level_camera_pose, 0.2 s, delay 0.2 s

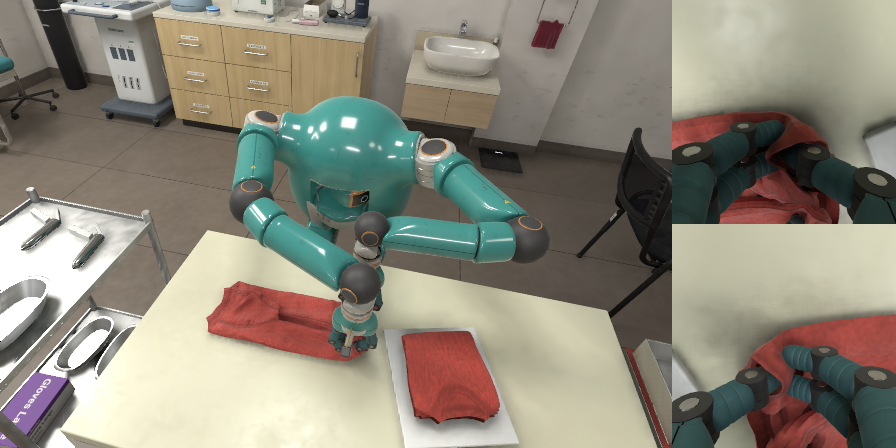R 74 755 486, 2 99 11, -98 -1 22, 0, tips 0 -6 142, 12 7 143, -12 6 144. L 94 753 583, -2 100 -9, 89 -2 -45, 0, tips 0 5 141, 12 -7 144, -12 -7 145. Base. Camera 1545, 3 64 76, 100 -5 0
R518689372502599511402499522000t500500500i500500500m500500500 L524688396498600491589498455000t500500500i500500500m500500500 B500500500

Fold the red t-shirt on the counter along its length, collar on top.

R517682372t500520488i500485493m500484493 L522681396498600491589498455000t500481489i500517492m500517492
